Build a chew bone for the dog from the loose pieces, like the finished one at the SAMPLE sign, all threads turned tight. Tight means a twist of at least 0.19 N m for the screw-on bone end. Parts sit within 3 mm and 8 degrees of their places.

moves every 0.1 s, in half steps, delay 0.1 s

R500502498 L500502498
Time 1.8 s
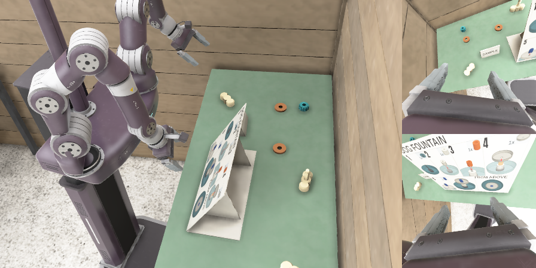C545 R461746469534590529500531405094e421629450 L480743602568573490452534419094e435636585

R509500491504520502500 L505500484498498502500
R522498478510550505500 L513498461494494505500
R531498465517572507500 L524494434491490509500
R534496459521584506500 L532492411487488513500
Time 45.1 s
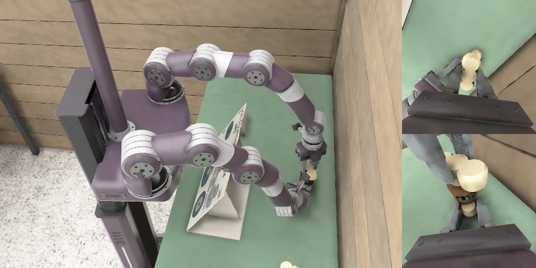C545 R571813480543555572585500448036e512721433 L572793484500600500600500507035e526686498

L498504498500616500500
L498504498500610498500
L498504498500568498500
hold
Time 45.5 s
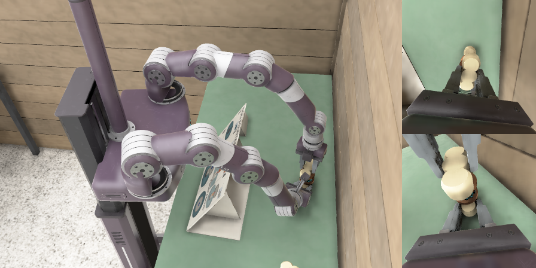C545 R571813480544554572586500448036e512721434 L572793484500600501580500440035e526686498

R500502502
hold
hold
L498500500500500500500
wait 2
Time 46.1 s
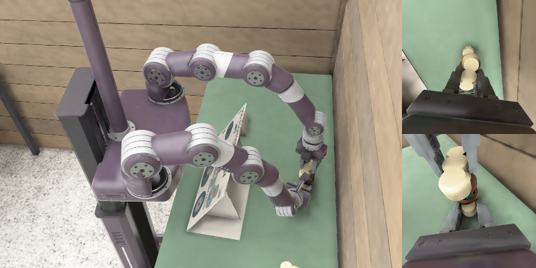C545 R571813480543554572586500448036e512721433 L572793484500600501580501439035e526686498

hold
L498500500
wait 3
L498500500500500500540
L498500500500500500540
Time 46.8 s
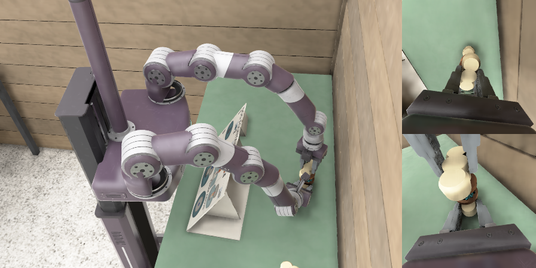C545 R571813480543554572586500448036e512721434 L572793484500600501579501439052e526686498

L498500500500500500540
L498502500500500500526
hold
hold
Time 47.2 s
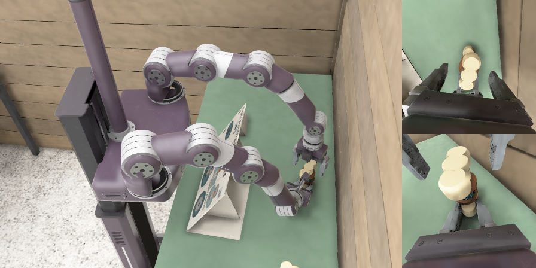C545 R571813480543555572586500448036e512721434 L572793484500600501579501439093e526686498

hold
L471504493498502498500
L430510484496502498500
L411508492
L413504514
